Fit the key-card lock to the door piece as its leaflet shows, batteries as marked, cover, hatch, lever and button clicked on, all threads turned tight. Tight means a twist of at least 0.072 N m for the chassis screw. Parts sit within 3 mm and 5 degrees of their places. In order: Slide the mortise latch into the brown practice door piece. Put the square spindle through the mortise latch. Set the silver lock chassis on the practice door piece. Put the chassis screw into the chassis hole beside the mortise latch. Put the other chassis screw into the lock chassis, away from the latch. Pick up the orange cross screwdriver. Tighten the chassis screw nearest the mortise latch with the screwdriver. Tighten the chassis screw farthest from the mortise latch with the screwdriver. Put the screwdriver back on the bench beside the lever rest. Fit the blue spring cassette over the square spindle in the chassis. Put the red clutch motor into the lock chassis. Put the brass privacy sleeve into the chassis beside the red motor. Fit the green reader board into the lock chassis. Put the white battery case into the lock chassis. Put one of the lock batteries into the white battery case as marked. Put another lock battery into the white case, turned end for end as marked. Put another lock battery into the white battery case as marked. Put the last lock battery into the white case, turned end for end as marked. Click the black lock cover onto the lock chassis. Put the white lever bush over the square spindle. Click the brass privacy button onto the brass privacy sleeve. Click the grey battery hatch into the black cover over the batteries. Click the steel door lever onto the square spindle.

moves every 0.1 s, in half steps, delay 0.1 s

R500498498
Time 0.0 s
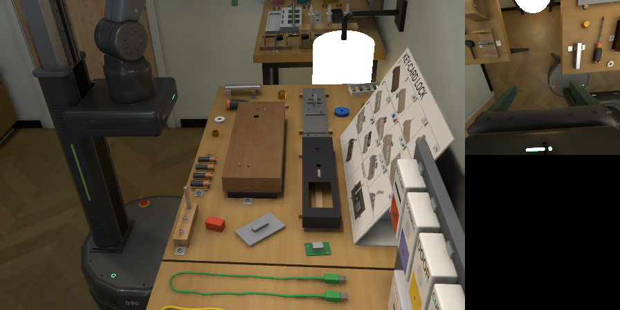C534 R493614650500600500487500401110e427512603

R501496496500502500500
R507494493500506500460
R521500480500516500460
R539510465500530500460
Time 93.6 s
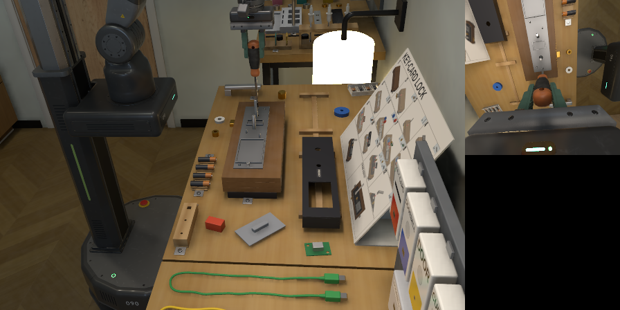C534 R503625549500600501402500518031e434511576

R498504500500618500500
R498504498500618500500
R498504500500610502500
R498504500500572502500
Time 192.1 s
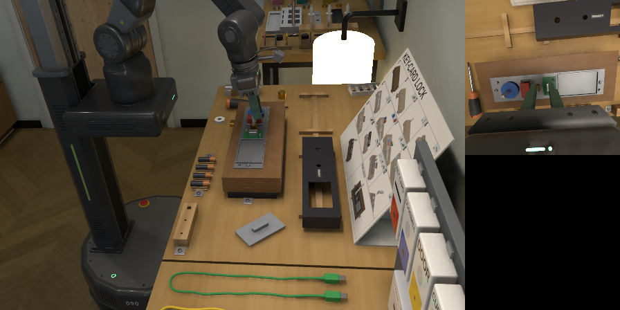C534 R504652517516599497487499401024e452520556

R586516579501496504540
R591520582501496504532
R590518580501496504500
R590518580501496504500
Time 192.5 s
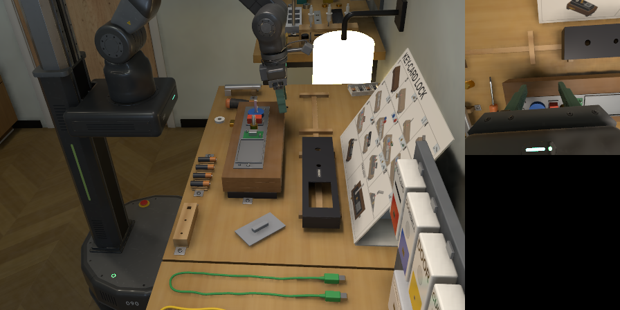C534 R523655533513599498490499400064e463525564

R588520581501496504500
R589520583501496504500
R588518581501496504500
R590518580501496504500
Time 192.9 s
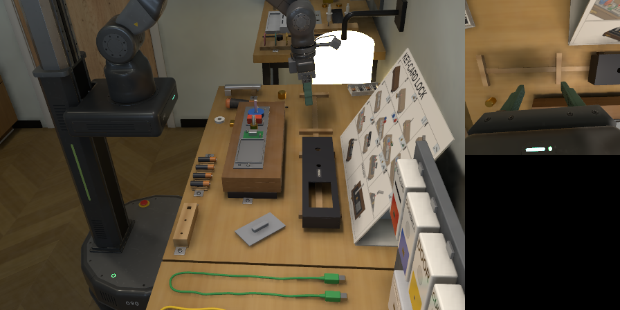C534 R542660550509600498493499400075e476533572

R590520580501496504500
R590520580500496502500
R590518580500496502500
R588518579503496504500
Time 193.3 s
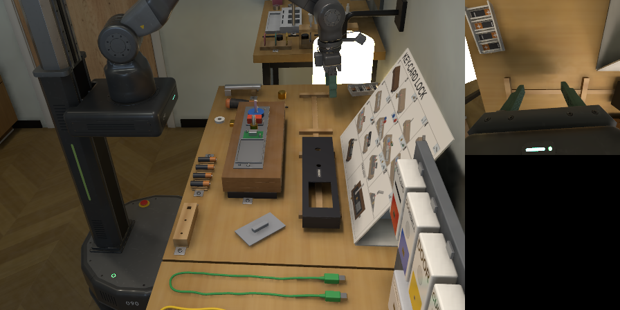C534 R562664567506600498496499400075e488544581

R588520579503496504500
R590520578501496504500
R586518577501496504500
R579516570500496502500
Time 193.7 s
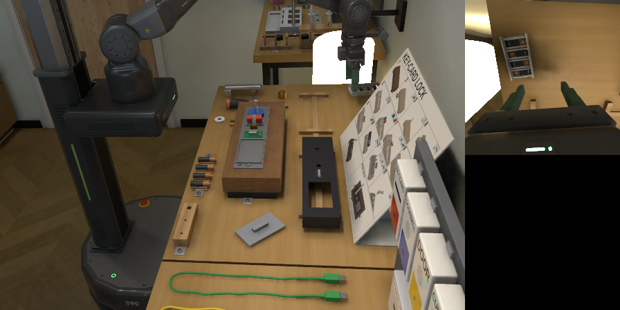C534 R582669584502600499499499400075e499561590

R562512555502496502500
R541506538
R523502518
hold
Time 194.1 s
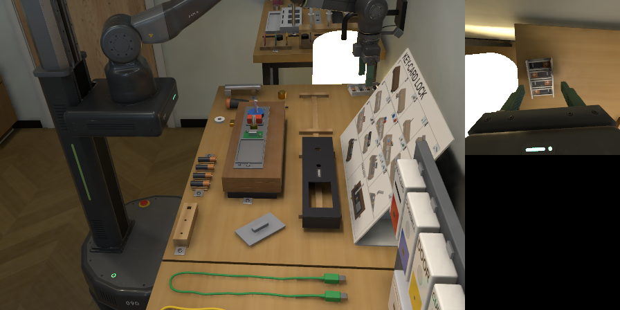C534 R594671595500600500501500400075e506579597

R500498500
hold
R498498498500500500500
R498498498
hold
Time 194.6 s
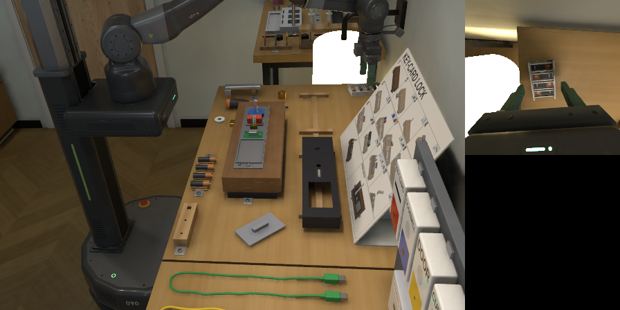C534 R594671595500600500501500400075e507581597

hold
hold
R499498496
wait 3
R496506499
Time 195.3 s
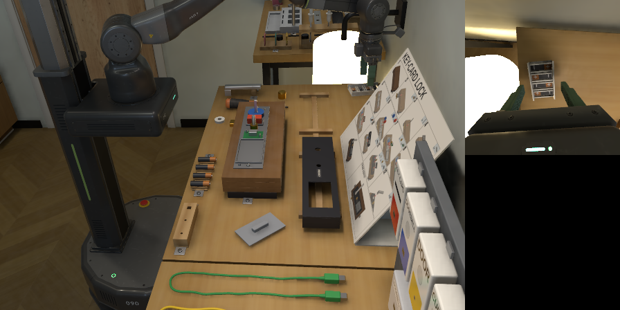C534 R595671595500600500501500400075e507581597

R496518501
R496530501
R496536501
R496528499
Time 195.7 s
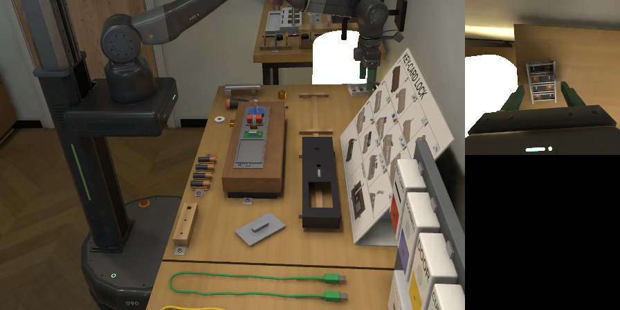C534 R594676595500600500501500400075e508583597

R498516498
R498506498
hold
hold
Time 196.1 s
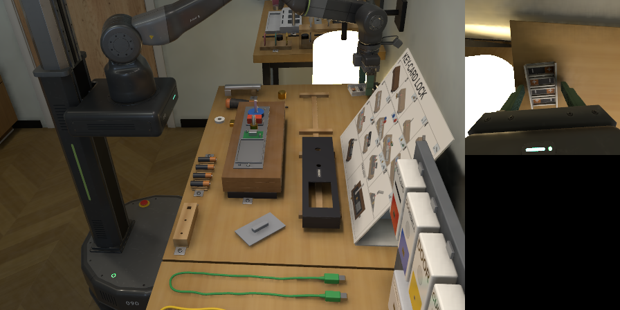C534 R594680595500600500501500400075e508585597

R498498498500500500480
hold
hold
hold
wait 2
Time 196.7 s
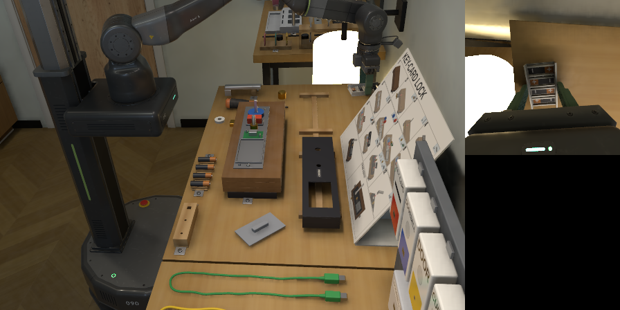C534 R594680595500600500501500400058e508585597

R498498500500500498495
hold
R498498500500500500500
hold
R498498498
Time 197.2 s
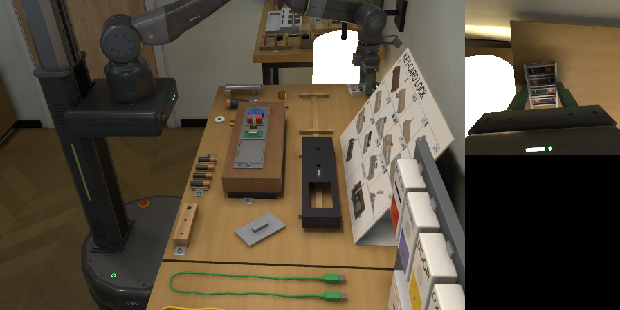C534 R594680595500600500501500400058e508585597

hold
R498492498
R495484497500498500500
R486472488500494500500
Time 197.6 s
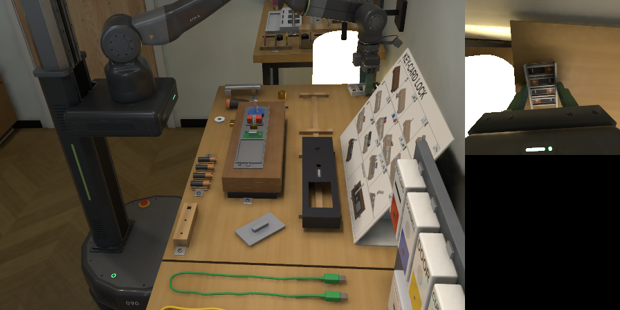C534 R594679595500600500501500400058e508585597

R473462474500490500500
R456452453500484500500
R438448433500476500500
R424452421500468500500
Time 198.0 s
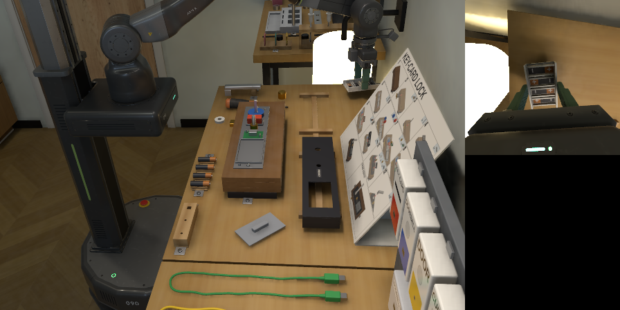C534 R587671588500600500511500401058e505574594

R416462413500466500500
R412472409500466502500
R412476407500464502500
R412476409498464500500
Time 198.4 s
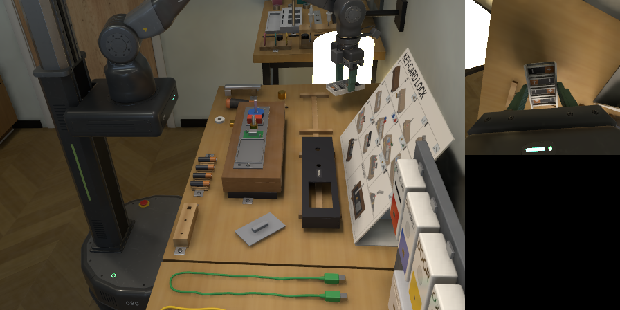C534 R570664570500600500535500406058e495554585

R412476409498464500500
R412478407500464500500
R412480407500464502500
R412478407498464502500
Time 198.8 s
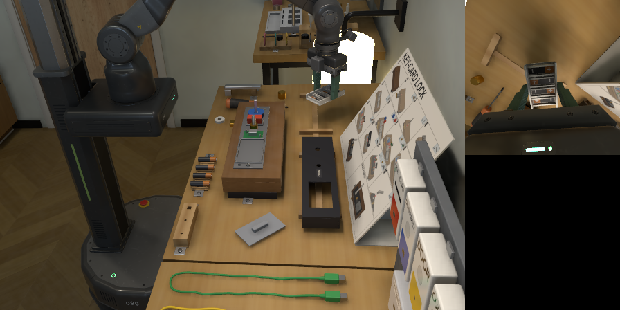C534 R551659550501600500559500419058e485541574

R412478409498462500500
R412478409500462500500
R412478409500464500500
R412478409498464500500
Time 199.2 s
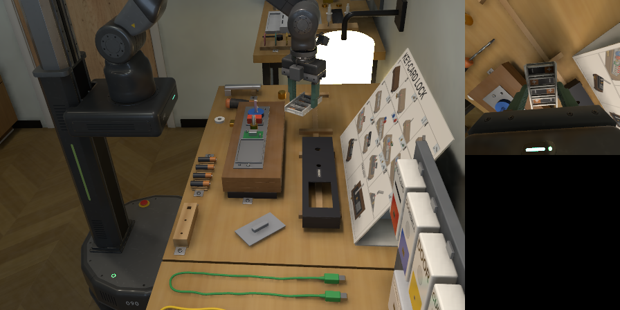C534 R532655531500600500579500438058e474533564

R412478409498464500500
R412480409498464502500
R412486411500464502500
R415502415500464500500
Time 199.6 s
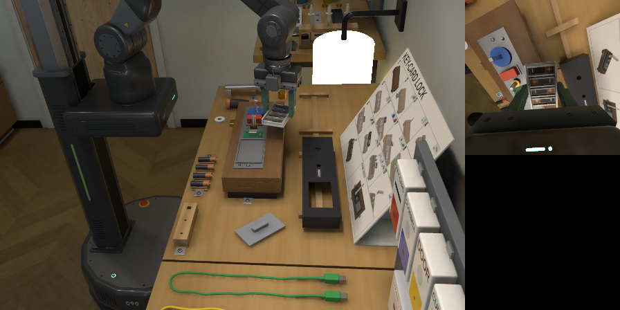C534 R513651511500600500592500461058e464527555

R421518418498466500500
R434534434498472500500
R451542451498480500500
R471536470498488500500
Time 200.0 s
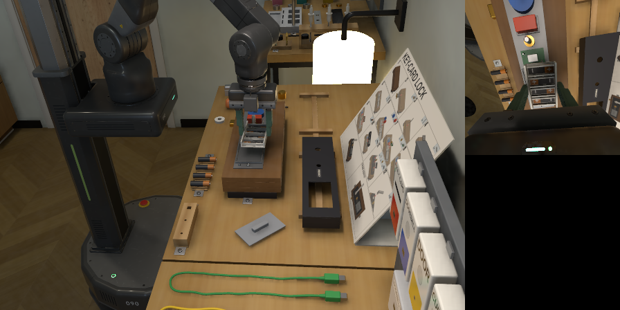C534 R498656496500600500598500483058e458528544

R486522486
R494508499500498500500
R496500503
hold
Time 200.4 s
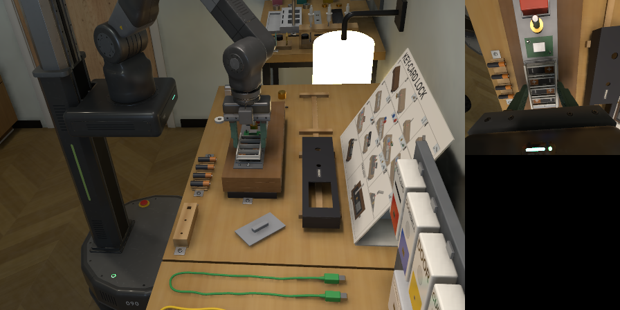C534 R495661493500600500599500487058e460530540

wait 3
R501498504
hold
R499498504
hold
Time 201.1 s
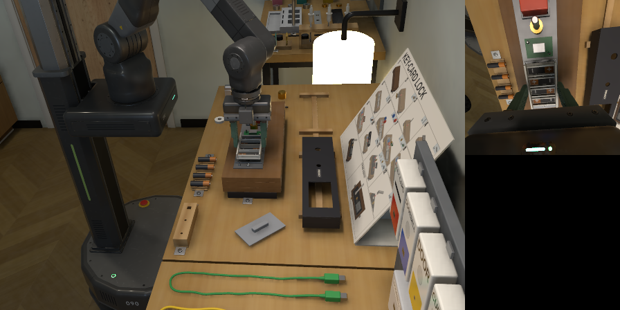C534 R495661493500600500599500487058e460530540

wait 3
R500502502498500500500
R500506502496500501500
R500508502
R498508500
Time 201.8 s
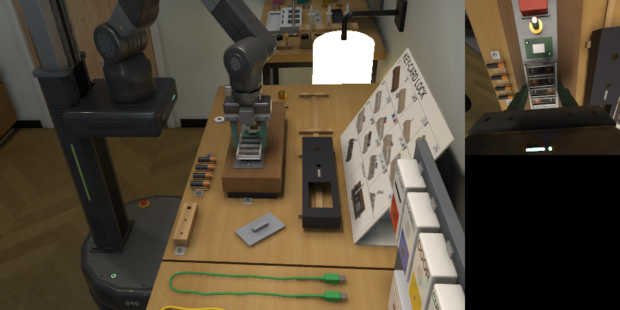C534 R496661493500600499599500487058e460531540

R498508500
R498506502
hold
hold
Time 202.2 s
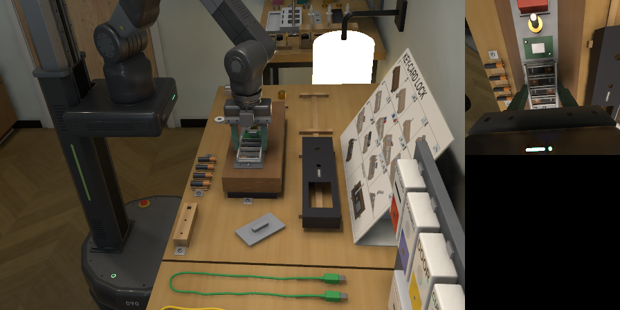C534 R496663493500600499599500487058e461531539

R498500502500500500510
R498500502500500500509
hold
hold
hold
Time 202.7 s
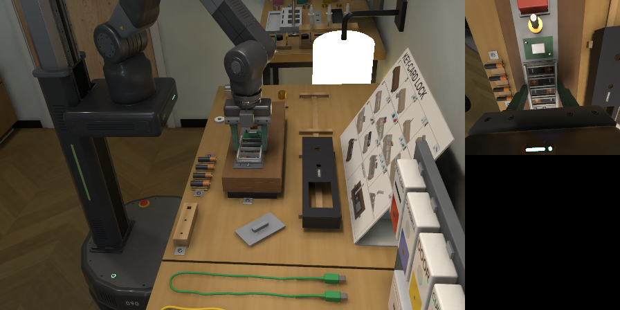C534 R496663493500600499599500487068e461532539

hold
R498496500
R498490500
R498486502
R498482502
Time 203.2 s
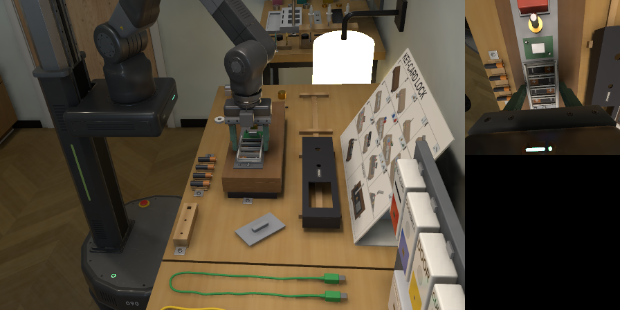C534 R496663493500600499599500487067e461531539

R496482503500502500500
R496482503498504498500
R489484506500514498460
R478482512500532500460
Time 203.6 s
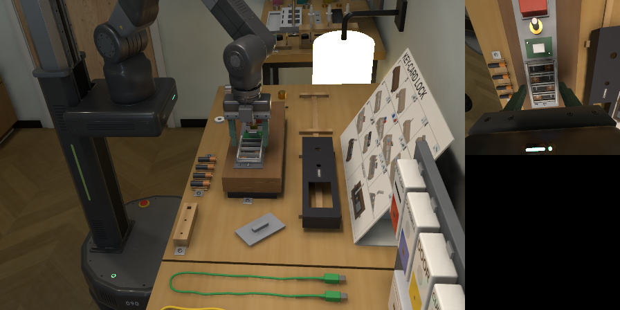C534 R495659493500600498599500485067e459529541

R463484518500552500460
R452488526500570498500
R442496530502584498460
R438502531502592500478
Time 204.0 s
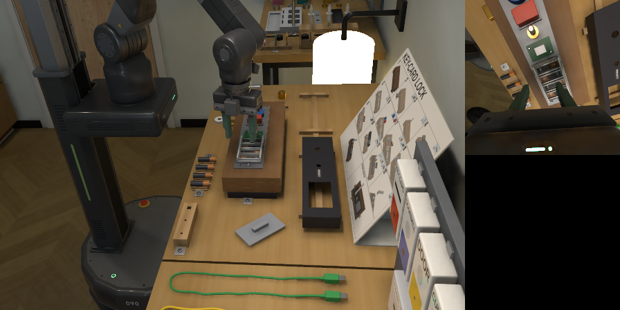C534 R490657496500600498591499458055e454525544

R436514531502594500500
R437530533502594500500
R440542530500588500500
R448550527500580500500
